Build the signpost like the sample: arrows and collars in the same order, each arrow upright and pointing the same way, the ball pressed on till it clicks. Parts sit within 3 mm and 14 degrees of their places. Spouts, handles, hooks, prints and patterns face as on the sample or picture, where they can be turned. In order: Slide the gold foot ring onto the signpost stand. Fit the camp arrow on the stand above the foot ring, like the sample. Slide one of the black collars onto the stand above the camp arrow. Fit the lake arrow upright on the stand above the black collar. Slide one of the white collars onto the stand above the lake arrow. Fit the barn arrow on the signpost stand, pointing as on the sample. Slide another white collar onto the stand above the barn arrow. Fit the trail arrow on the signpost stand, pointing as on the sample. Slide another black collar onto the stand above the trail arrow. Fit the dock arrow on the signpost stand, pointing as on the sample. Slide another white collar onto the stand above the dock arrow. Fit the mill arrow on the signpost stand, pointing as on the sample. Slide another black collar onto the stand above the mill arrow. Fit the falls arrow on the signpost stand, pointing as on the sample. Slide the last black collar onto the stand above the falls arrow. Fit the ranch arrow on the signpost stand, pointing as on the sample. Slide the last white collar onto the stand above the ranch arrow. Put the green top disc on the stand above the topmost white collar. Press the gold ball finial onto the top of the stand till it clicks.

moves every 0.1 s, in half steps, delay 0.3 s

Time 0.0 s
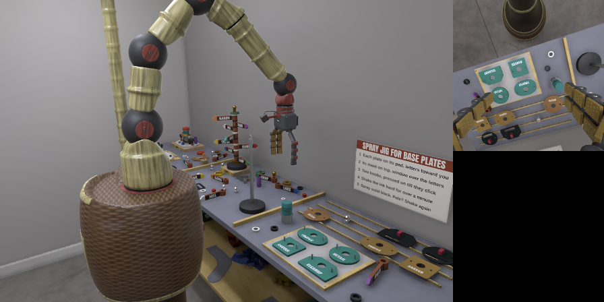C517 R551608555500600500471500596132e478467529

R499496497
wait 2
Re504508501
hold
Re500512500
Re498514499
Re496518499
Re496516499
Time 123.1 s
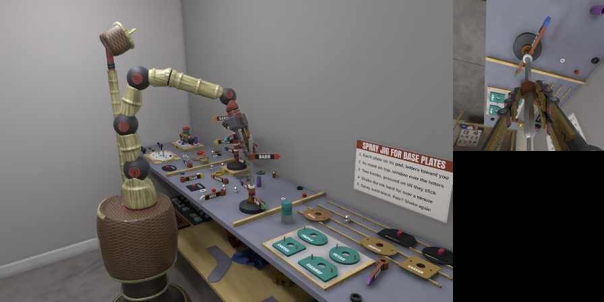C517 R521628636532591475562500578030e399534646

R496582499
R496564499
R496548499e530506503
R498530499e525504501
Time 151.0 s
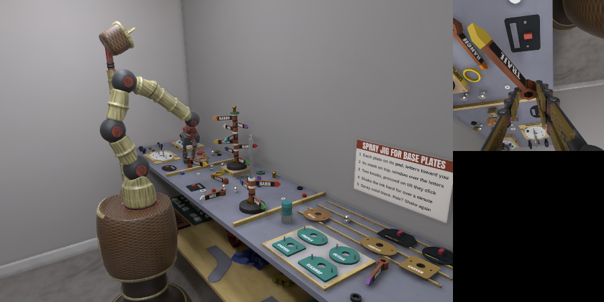C517 R439656724486590540406500466030e379537642

R509492484500538500500
R509490484500538500500
R510490482500538500500
R512488481501538498500
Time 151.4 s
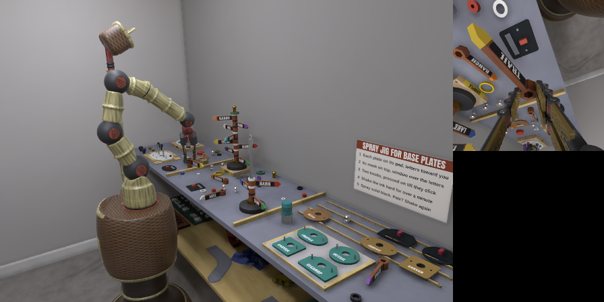C517 R441655721497591542400500493030e373537637

R512488481499538497500
R514488481500538500500
R517486480500538500500
R517486478500538500500
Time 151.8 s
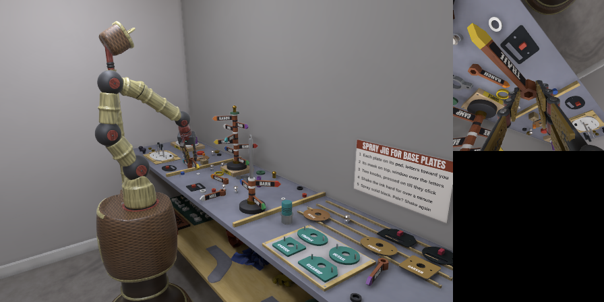C517 R443654718510590542402500522030e367537632

R518484476500538500500
R522482476500538500500
R525480474498540499500
R532474470498540499500
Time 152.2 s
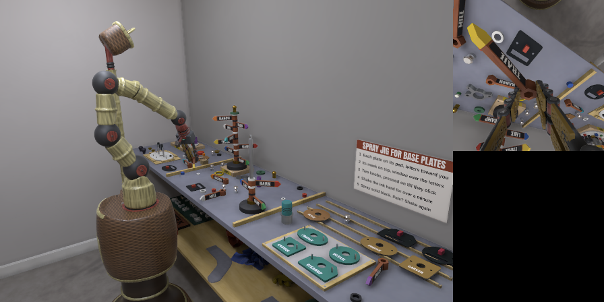C517 R446652714519590538411500545030e365537629

R540468466500540500500
R553458458500538500500
R562448450498538499500
R570440442498540499500
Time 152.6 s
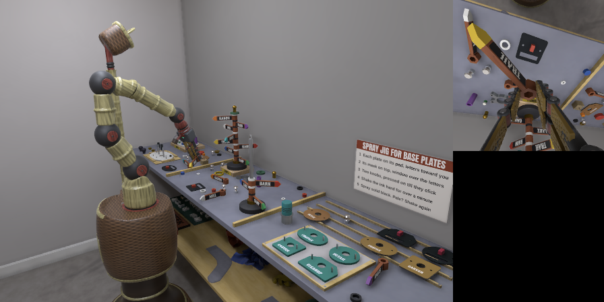C517 R453647708530591530429500571030e362536627

R572438437499540497500
R569440434499540497500
R568438431499540497500
R566438429498540499500
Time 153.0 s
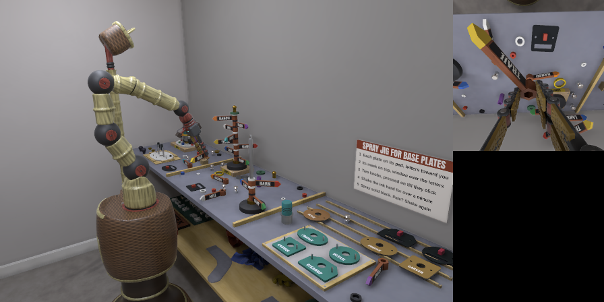C517 R466636698537591521452499588030e360536630

R567438427500540500500
R566438424498540499500
R564440424498540499500
R564440424499540497500
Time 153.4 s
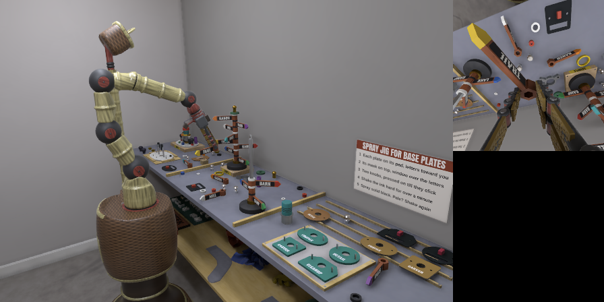C517 R481624684541591510478499598030e362534635

R562440423499538497500
R562440423498538499500
R562438423498540499500
R562438423498540499500
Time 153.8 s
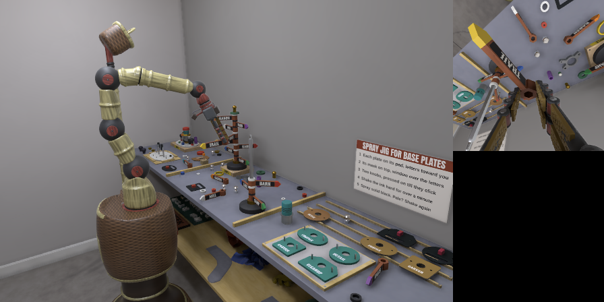C517 R494612668542591498507499600030e368532640

R562440423498540499500
R561440425498538499500
R558442428498536499500
R549450436499532497500
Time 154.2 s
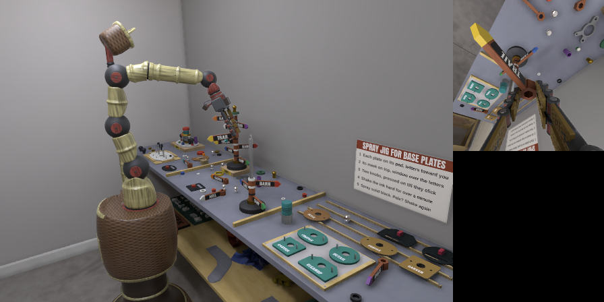C517 R507600653539591486535500594030e380531644

R540460447499526497500
R523482465500516500500
R512498483500510500500
R504502493
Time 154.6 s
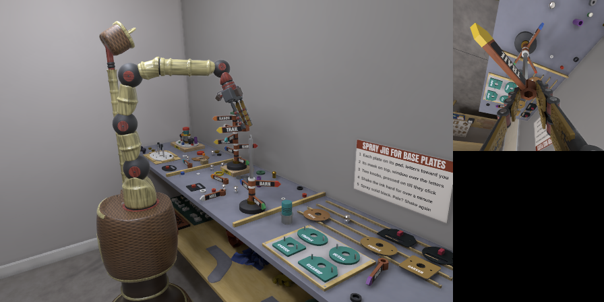C517 R518590640535591477555500584030e390530645

hold
hold
hold
R498498499
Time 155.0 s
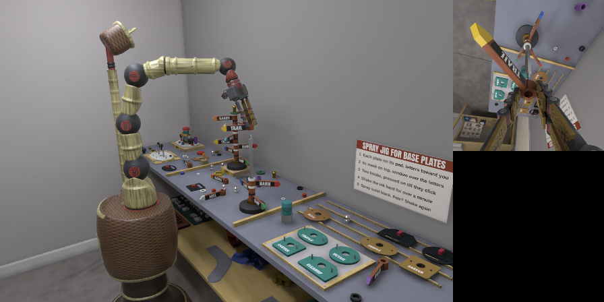C517 R522588635533591474562500578030e395531646

hold
R497498501
R496498501
hold
hold
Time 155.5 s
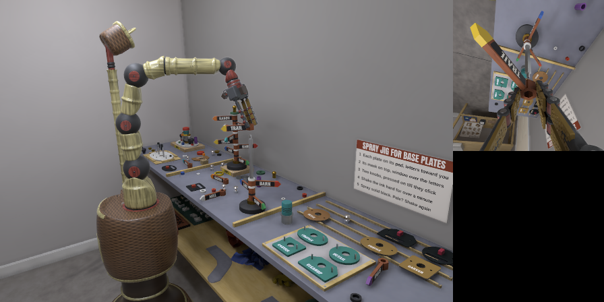C517 R522588635533591474562500579030e395531646

hold
R499512497503500503500
R499526497505500504500
R501532498505500504500
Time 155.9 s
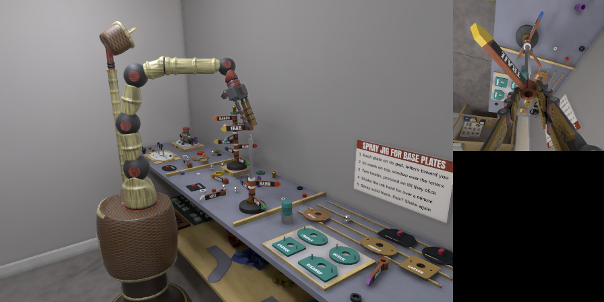C517 R522588635533591474562500579030e395531646

R498532499503500503500
R496532499
R497530497
R497528497
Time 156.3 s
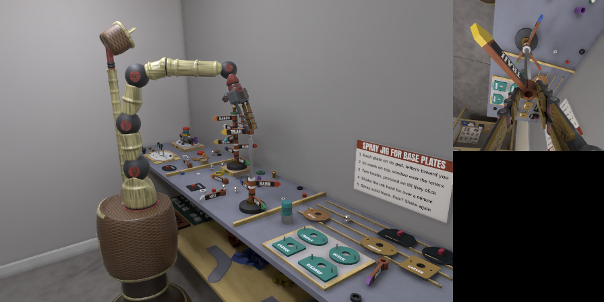C517 R522595635531592477562499579030e397531645

R498534499
R498552499
R498570499
R498584499
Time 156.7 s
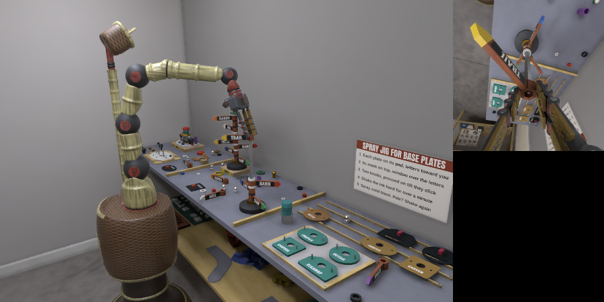C517 R522602635531592477562499579030e397531645

R498590499
R498592499
R498590499
R499588497
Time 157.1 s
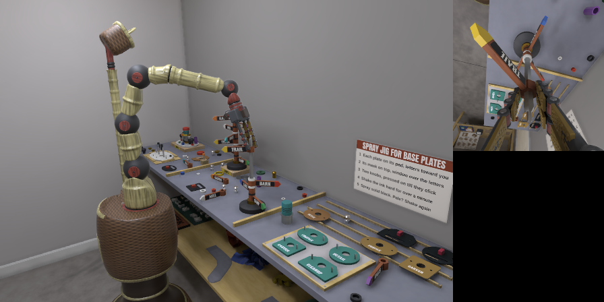C517 R522620635530592477562499579030e400533646

R499582497
R498566499
R498550499
R498530499
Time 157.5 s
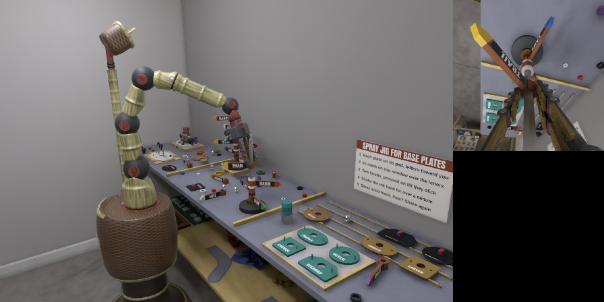C517 R522639635531592477562499579030e405535646

R499518497500500500514
hold
R498500499
hold
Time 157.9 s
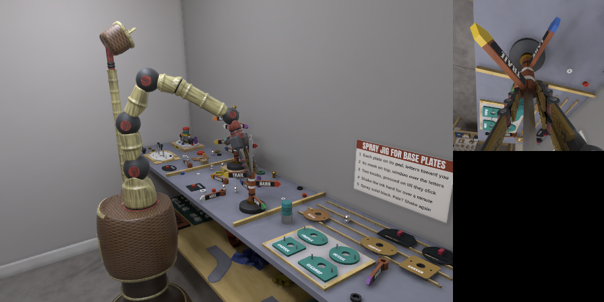C517 R522648635531592477562499579030e408536646

hold
hold
hold
hold
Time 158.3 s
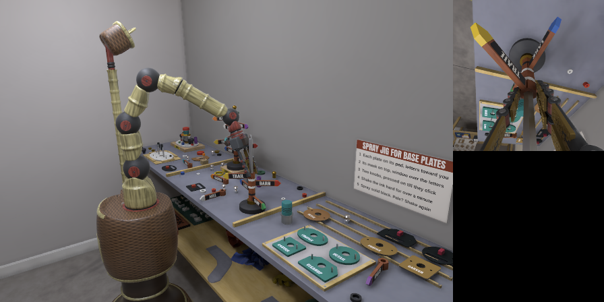C517 R522648635531592477562499579036e408536646

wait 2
R492484504
R484466510
R476438522500498500500
R473420533500496500500
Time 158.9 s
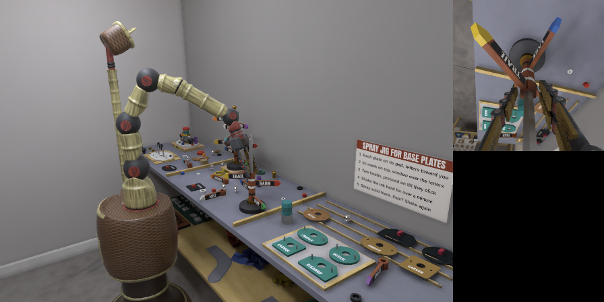C517 R522648635530592477562499579044e408536646

R486420546500490500500
R503438549500484500503
R536472551500476500500
R562504549500470500500
